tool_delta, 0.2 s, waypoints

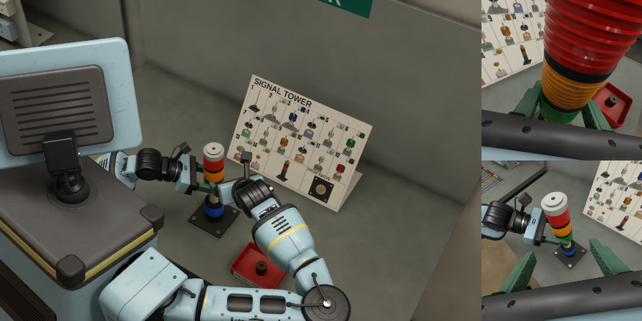R 6 1202 986, -28 62 74, 94 0 35, 85. L -32 1348 1106, 91 42 7, 8 -1 -100, 56. Base. Camera 1521, 2 75 66, 100 -3 0

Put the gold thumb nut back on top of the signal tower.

R500500500 L495501502500500500492 B500500500
